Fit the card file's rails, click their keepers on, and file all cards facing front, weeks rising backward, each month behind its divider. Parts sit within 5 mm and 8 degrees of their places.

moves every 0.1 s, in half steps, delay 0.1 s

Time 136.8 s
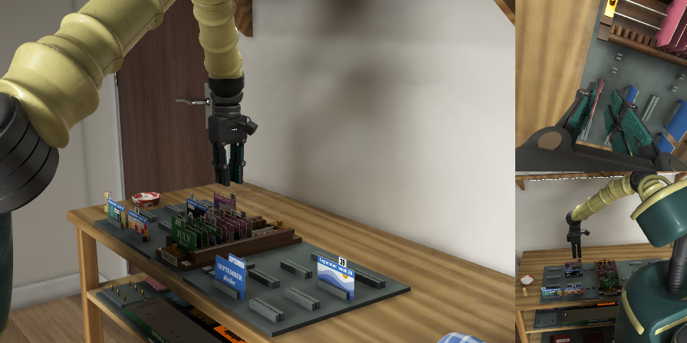C513 R480603672500600499418500443024e472475574

hold
hold
hold
R500508500
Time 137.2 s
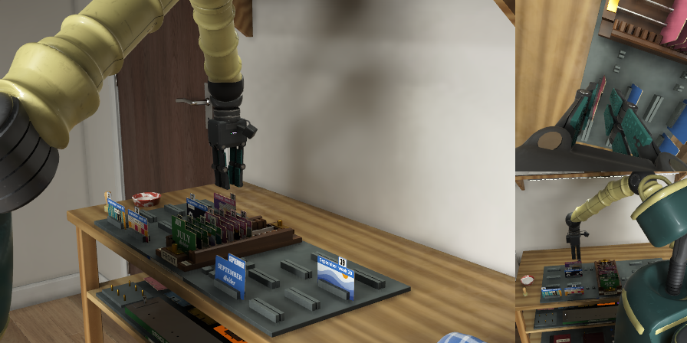C513 R481604672500600500418500443024e472475575

R500518500
R500524500
R501524502
R501520502
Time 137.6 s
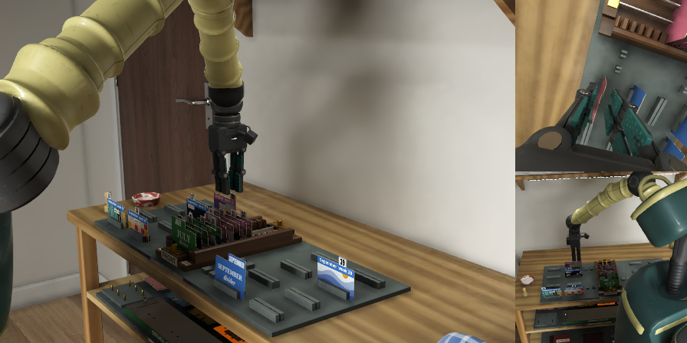C513 R481608672500600500418500443024e473477576

R500514500
R500506500
hold
R500500500500500500476
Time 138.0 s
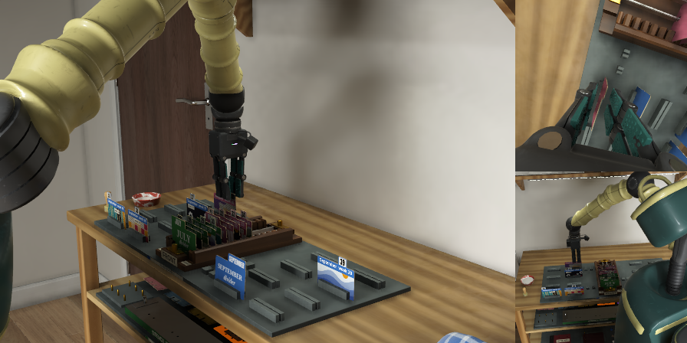C513 R481610672500600500418500443024e473479577

hold
hold
hold
hold
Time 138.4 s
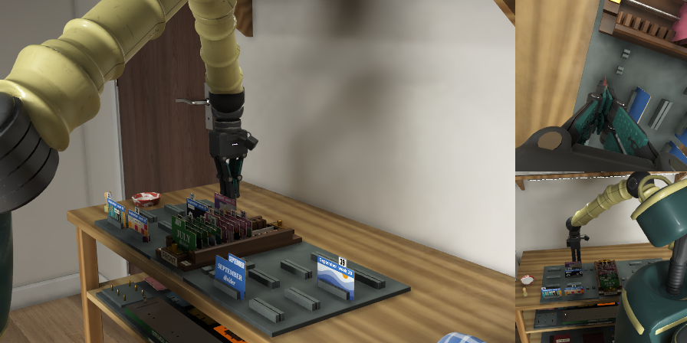C513 R481611672500600500418500443000e473479577

hold
R500496500
R500482500
R499464498
R499444498
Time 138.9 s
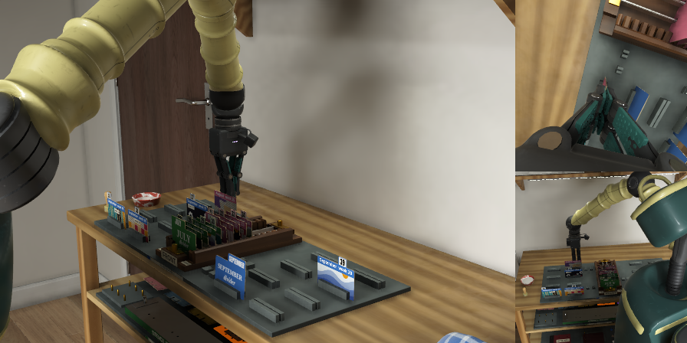C513 R481607672500600500418500443000e473477576

R500436493
R508446464497500499500e507456460
R515464431496500498500e514450448
R521480411496500498500
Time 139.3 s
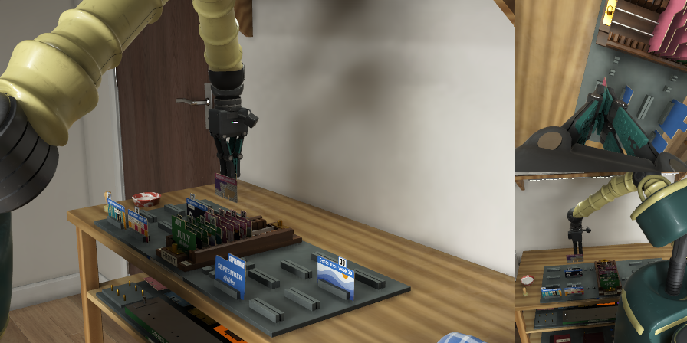C513 R483595664501600499418501443000e474467567

R522490405493500497500
R522496405492500495500
R522498405492500495500
R523500402493500497500
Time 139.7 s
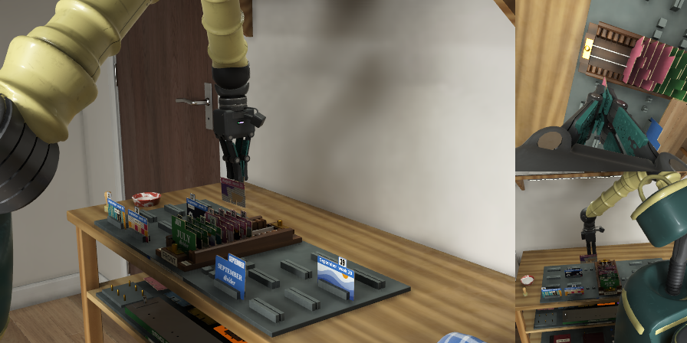C513 R487594646504600496418501443000e475459558

R524504404493500497500
R521510418493500497500
R516512435
R510514463
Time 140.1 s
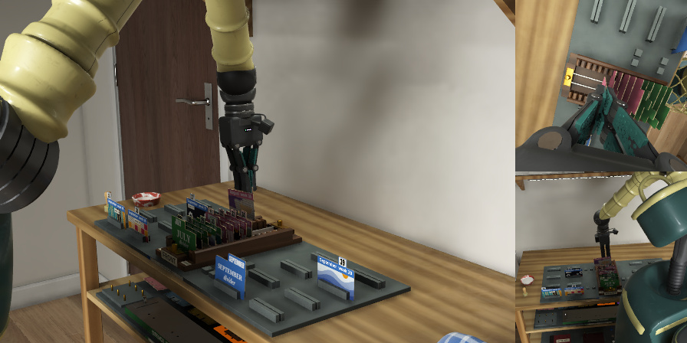C513 R493596625506600492418500443000e476451547

R503512486
R501508497
R498502501499500498500
hold
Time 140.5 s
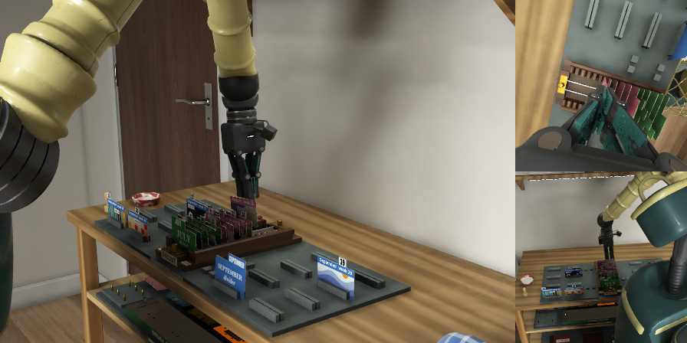C513 R493597623506599491418500443000e476451547

hold
R500510500
R500520500
R498518501
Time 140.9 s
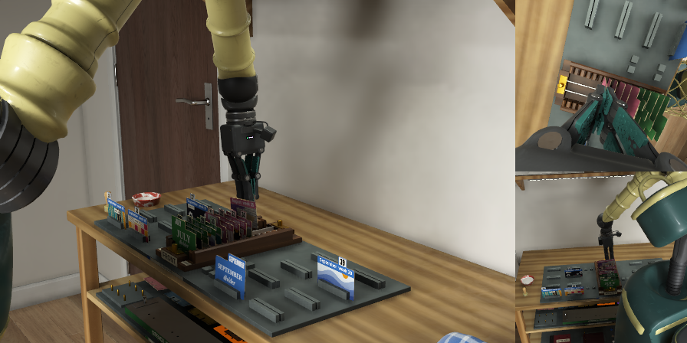C513 R493599623507599491418500443000e476451548

R496514505
R497512502504500502500
R501514497508500505500
R506520494509500506500
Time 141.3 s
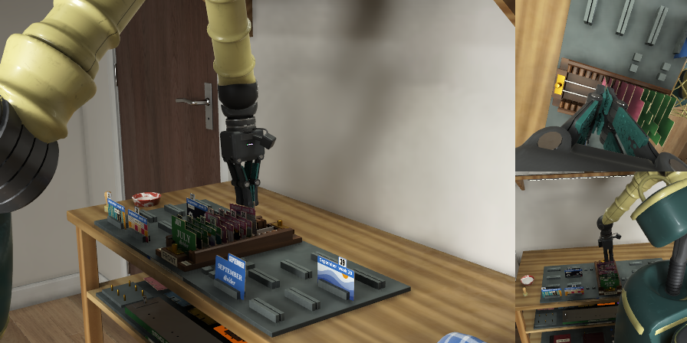C513 R493602623506600493418501443000e477453550

R505524492510500508500
R503520493509500506500
R502512496
R502506499503500501500
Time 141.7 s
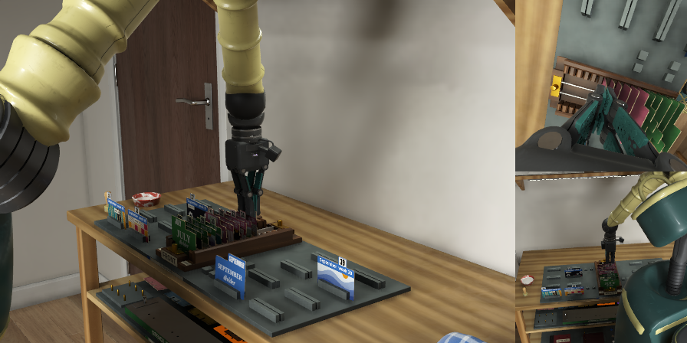C513 R494607622501600499418500443000e484456546

hold
hold
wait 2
R499500498500500500514
R499500498500500500503
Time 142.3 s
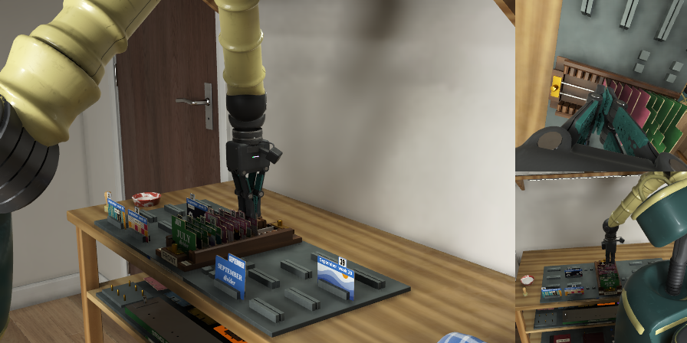C513 R494607622501600500418501443000e485456546

hold
hold
R500490500
R500474500
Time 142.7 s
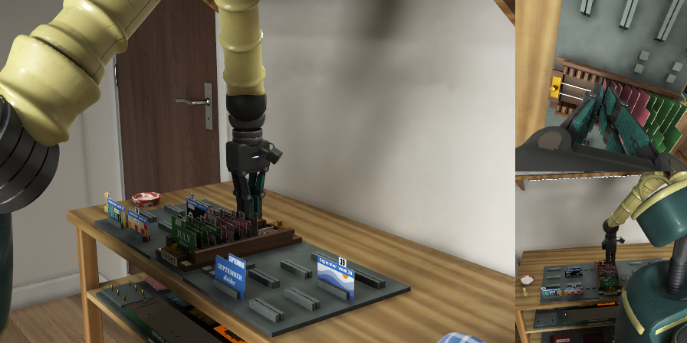C513 R494607622501600500418501443008e485456546

R496458483
R493450455
R491458430500500500516
R489476412
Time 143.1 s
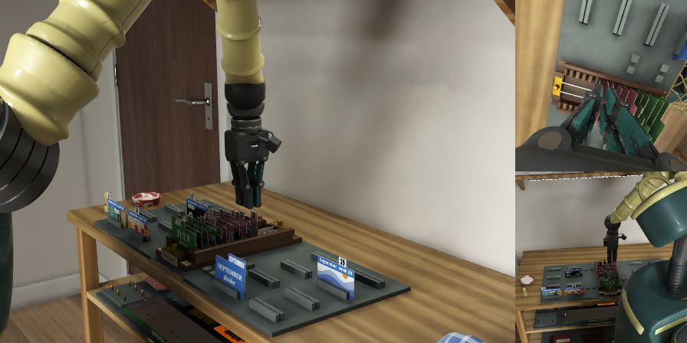C513 R493599617501600500418501443008e483450538

R489492405
R490500402
R489504400
R487506402498500501500e501478445
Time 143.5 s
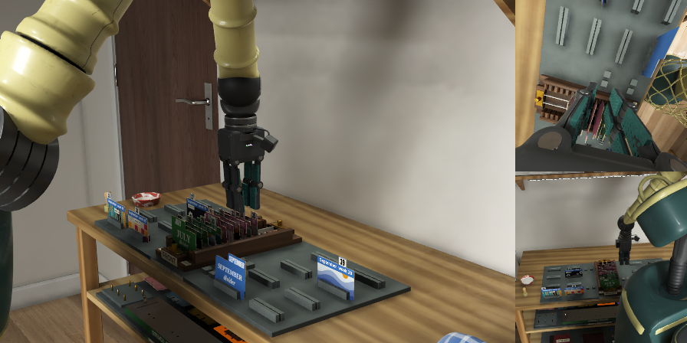C513 R491596596501600501418501443024e481441525

R488508403
R490512402
R489518412
R491526430
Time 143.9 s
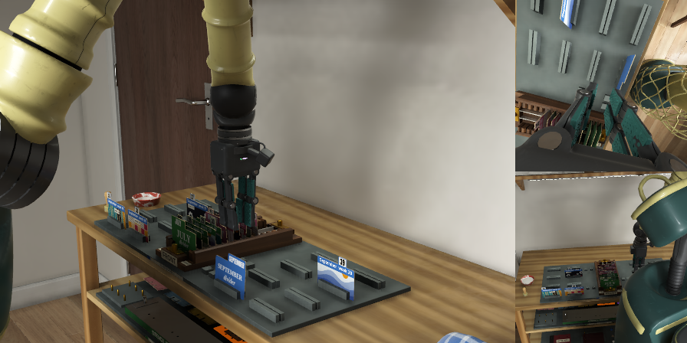C513 R489598574500600501418501443024e480436513

R495528456
R498522482
R498512497
hold
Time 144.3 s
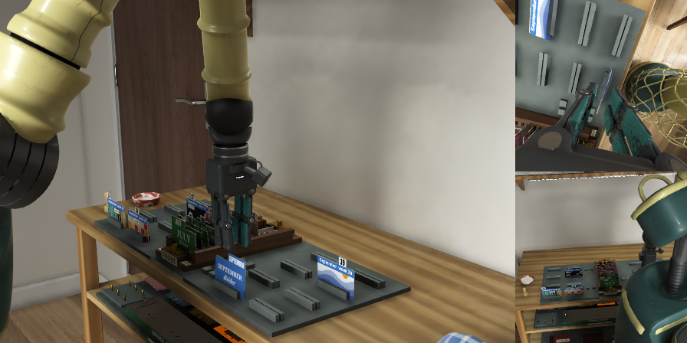C513 R487603564500600500418500443024e479436514

hold
hold
hold
hold
R492506495
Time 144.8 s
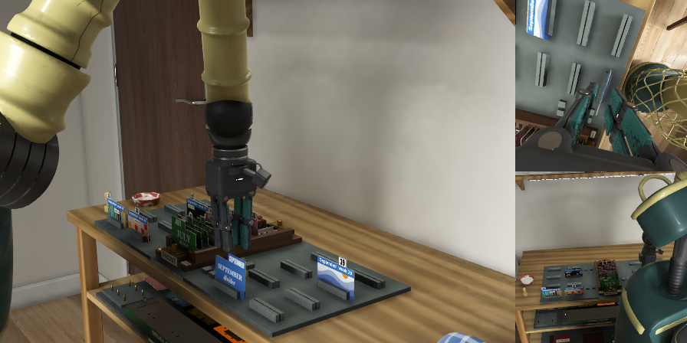C513 R487604564500600500418500443024e479436514

R487512491
R490520495
R496524498
R500520500
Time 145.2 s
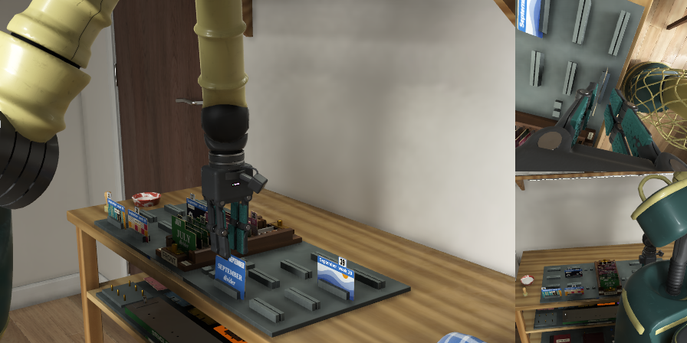C513 R485607562500600500418500443024e478438520

R500514500
hold
hold
R500500500500500500476
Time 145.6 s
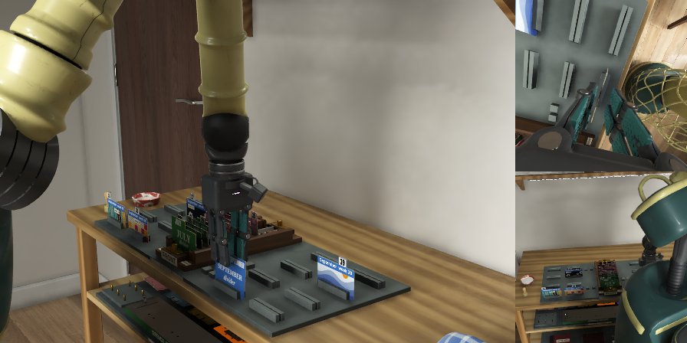C513 R485610562500600500418500443024e479439522

R500500500
hold
hold
hold
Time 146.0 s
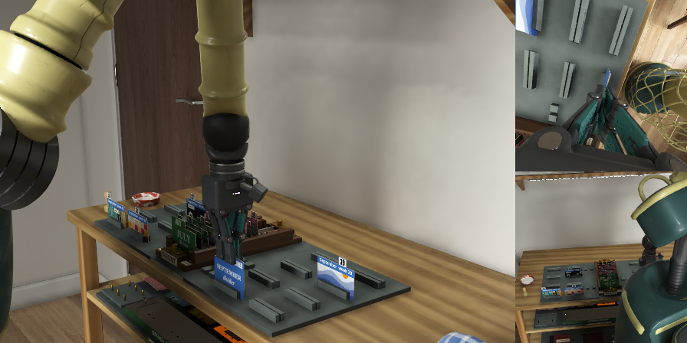C513 R486610562500600500418500443001e479439522

hold
R498496501
R498482501
R499462498
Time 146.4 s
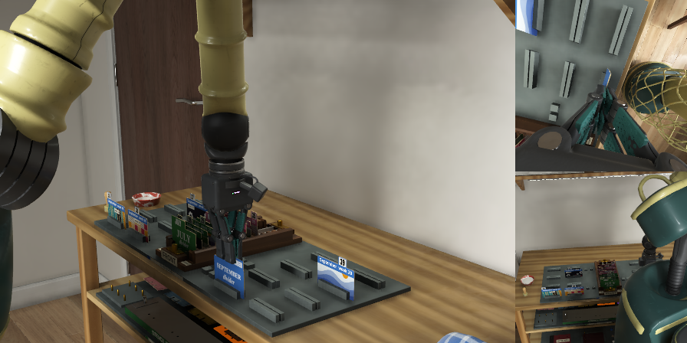C513 R485609563500600500418500443001e479439522

R499440498
R500426504
R503426527497500499500
R506436553
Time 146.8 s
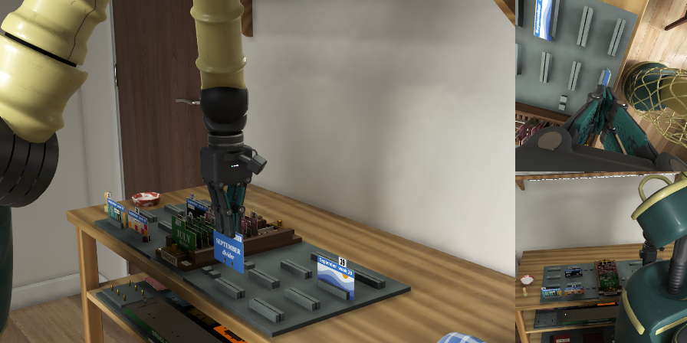C513 R486595563501600500418501443001e477433508

R508456580497500499500
R511476595496500498500
R511486600496500498500
R511486602496500498500
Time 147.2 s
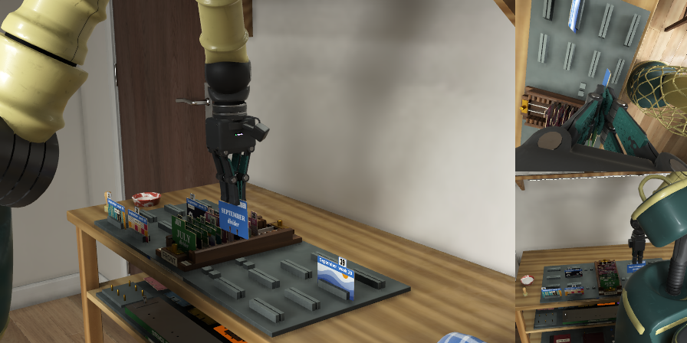C513 R488587581502600497418500443001e475433509

R511484600
R511484600499500498500
R511484600498500497500
R511484600498500497500
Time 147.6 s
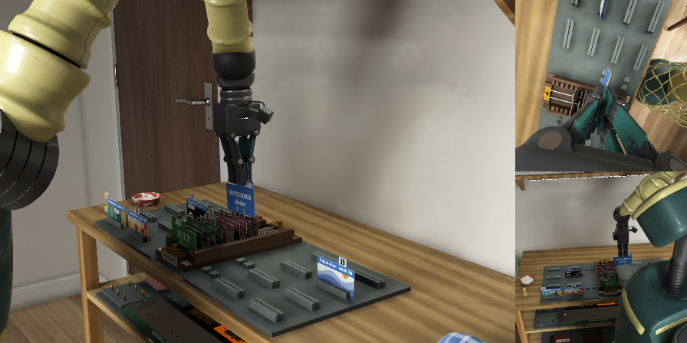C513 R490583604503600494418499443001e476437523

R509484596498500497500e501528557
R510492591e501530557
R509524570501500497500e499534562
R505556549498500497500
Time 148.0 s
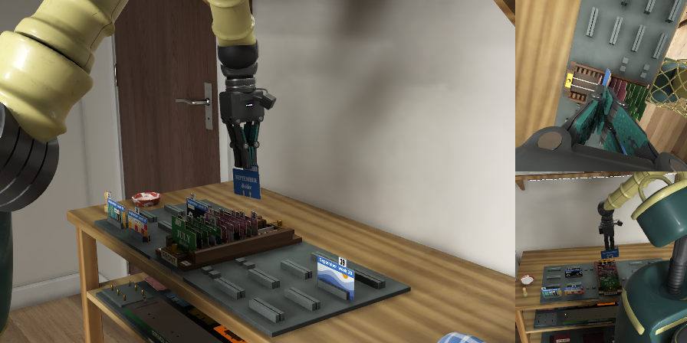C513 R493581624505600492418499443001e475444537

R502572525
R503568508
R502546499
R499524498
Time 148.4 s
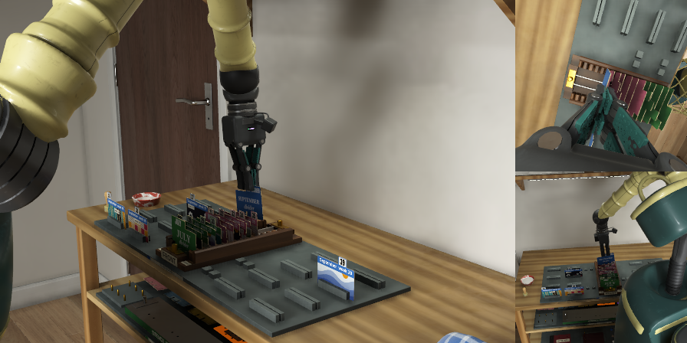C513 R493596629506599491418500443001e476452550

hold
hold
hold
R500500500
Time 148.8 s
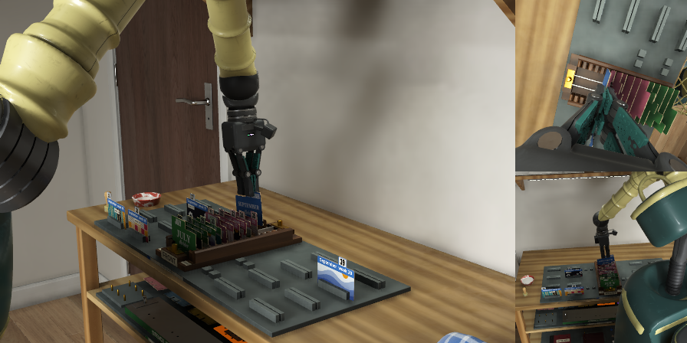C513 R493598629506599491418500443001e476454551

R500500500
hold
R500504500
R500514500
R498518501
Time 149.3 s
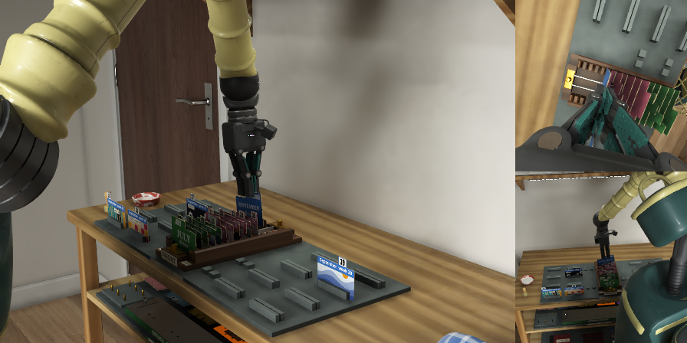C513 R493599629506599491418500443001e476454551

R496516505
R497514502503500501500
R499512498506500501500
R502516496509500504500
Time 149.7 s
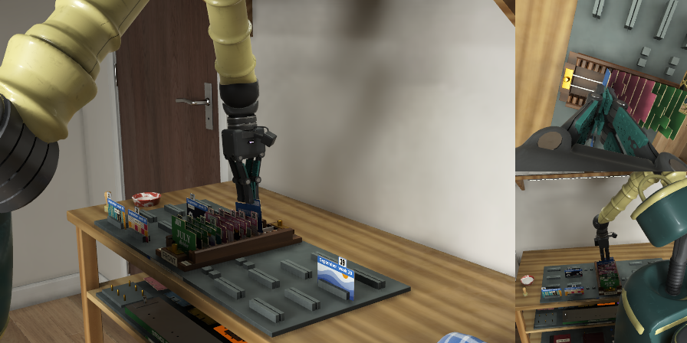C513 R493602629506600492418500443001e477456553

R503522493510500505500
R502520492510500505500
R501514494508500502500
R500506496504500500500
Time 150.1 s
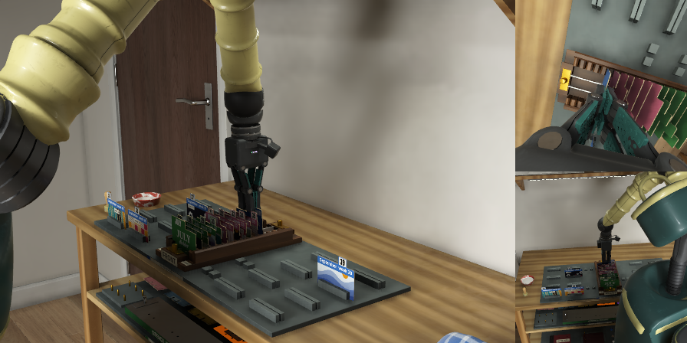C513 R494606628503600500418502443001e481457550

R499502498
hold
hold
R500502500500500500514
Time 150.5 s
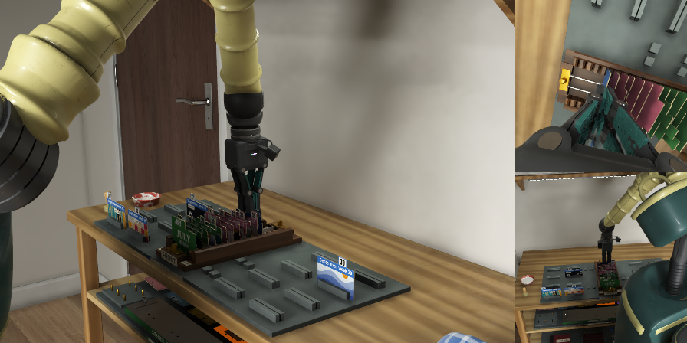C513 R494607628503600501418503443001e482457550

R500502500500500500507
hold
hold
hold
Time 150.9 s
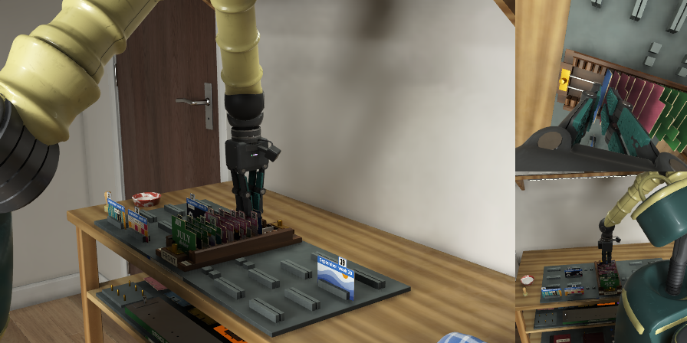C513 R494607628502600501418503443013e482457550

hold
R500488500
R498470501
R480456510
R449454528
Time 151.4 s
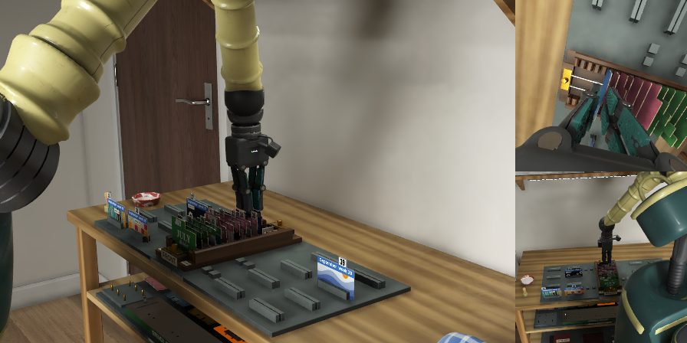C513 R494604628503600501418503443013e482455548

R425464543498500501511
R414480550
R407492552
R407500552
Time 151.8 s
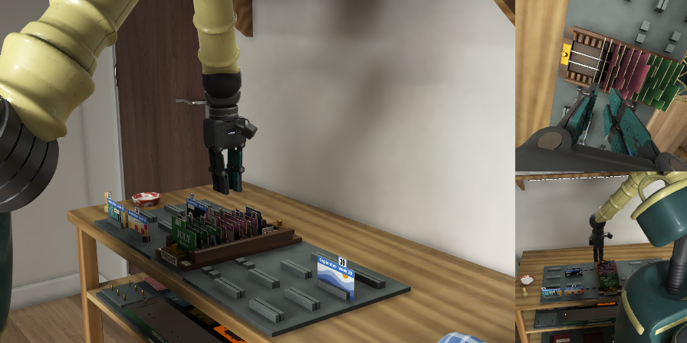C513 R477596638502600501418502443024e469452554

R407504552
R407506552
R407506552499500503500
R409506554e458520541
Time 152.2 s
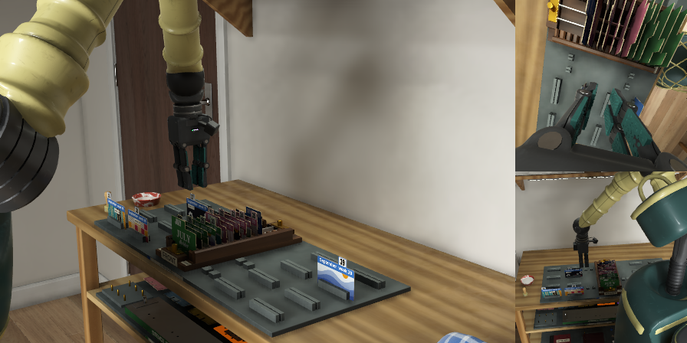C513 R456597649502600500418502443024e456454565

R409506551e455520541
R409506551
R409506554
R407506552501500502500
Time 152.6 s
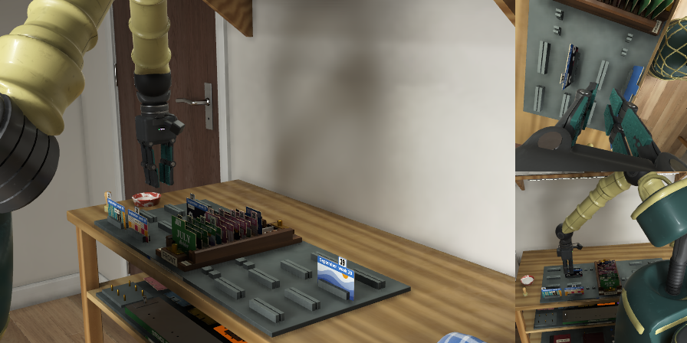C513 R436599661501600500418501443024e444459575

R409508551
R409510551e465536539
R414512548e495546537
R425514543501500502500e510550534
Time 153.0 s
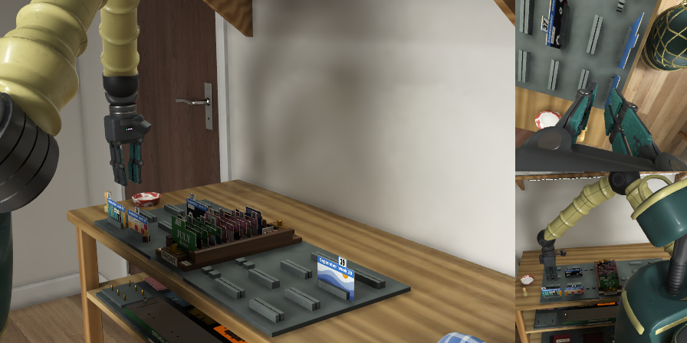C513 R415601672501600500418501443024e437467583

R447514532e513542527
R473512517e514528517
R490508506e513516509
hold
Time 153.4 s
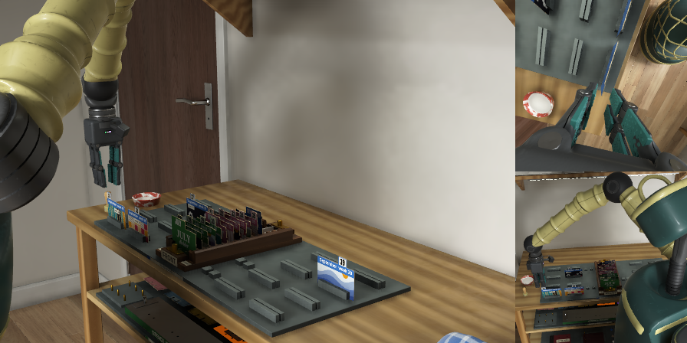C513 R405604678501600500418501443024e439474588

hold
hold
R500510500
R500518500
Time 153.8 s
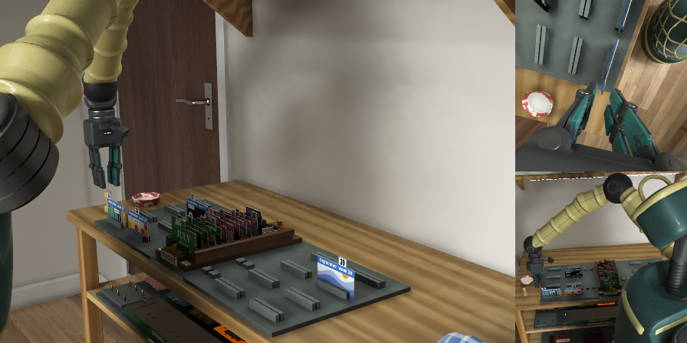C513 R405604678500600500418500443024e440474588

R500524500498500501500
R501524502
R501520502
R500514500
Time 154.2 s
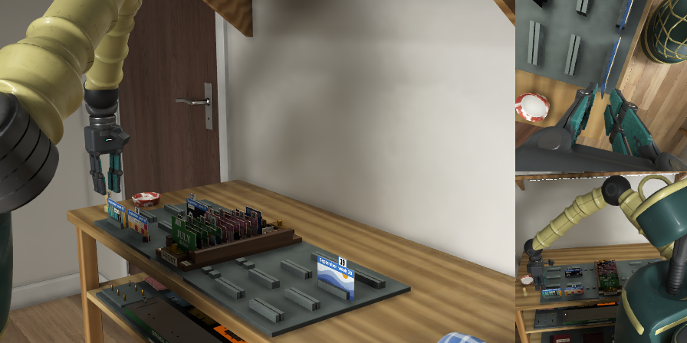C513 R405609679500600499418500443024e440477589

hold
hold
R500500500500500500476
hold
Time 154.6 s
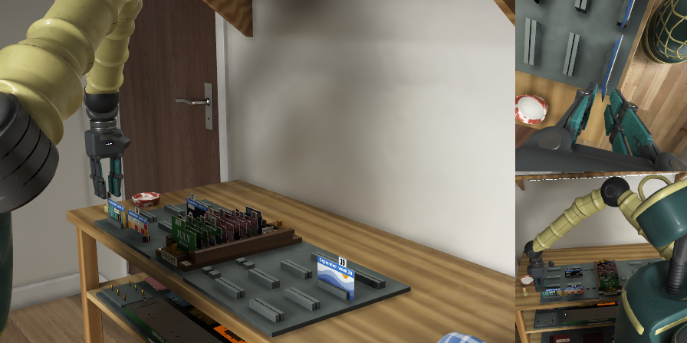C513 R405610679500600500418500443024e440478590

hold
hold
R500496500
R500480500
